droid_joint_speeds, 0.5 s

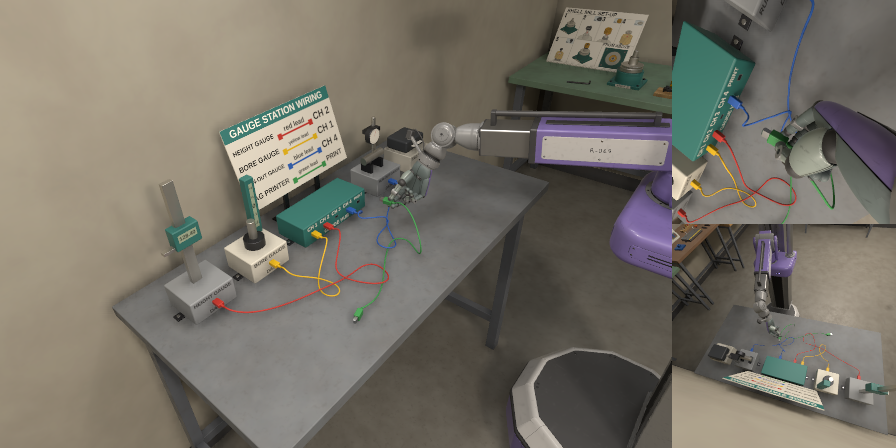R joints -14 83 105 30 -60 100, 697 278 968, 24 92 -32, 16 -37 -92, 5, tips 20 54 116, 20 79 123, 3 69 124, -8 25 75, -19 28 73. Torso joints 700. Base. Camera 30 1230 1720, 56 -59 -58, -76 -65 -6

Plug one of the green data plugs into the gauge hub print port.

[0.15, -0.16, 0.133, 0.33, -0.09, -0.03, 1.00, 0.000, 0.000, 0.000, 0.000, 0.000, 0.000, 0.000, 0.000, 0.000, 0.000, 0.000, 0.000, 0.000, 0.000, 0.000, 0.000, 0.000, 0.000, 0.000]
